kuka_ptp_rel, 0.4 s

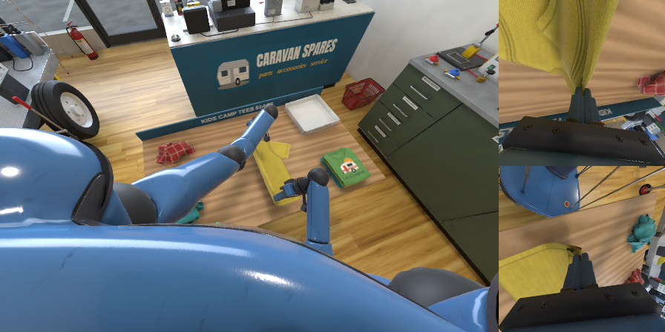R joints -10 -5 111 35 -111 -12, 346 -49 125, -22 51 -83, -47 69 55, 4. L joints -14 43 42 -26 -88 46, 669 170 125, 8 44 -89, -52 78 34, 4. Torso joints 761. Base. Head 15 62. Camera 93 17 867, 45 12 -88, 26 -97 0

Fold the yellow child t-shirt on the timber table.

R: PTP_REL {A1 0.86, A2 0.30, A3 -0.65, A4 0.22, A5 -0.25, A6 -0.80}
R: GRIP(1.3)
L: PTP_REL {A1 -0.35, A2 1.42, A3 -3.00, A4 -0.21, A5 1.04, A6 0.93}
L: GRIP(0.9)
SET_base({forward 8.1, left -11.7, turn_left -0.02})
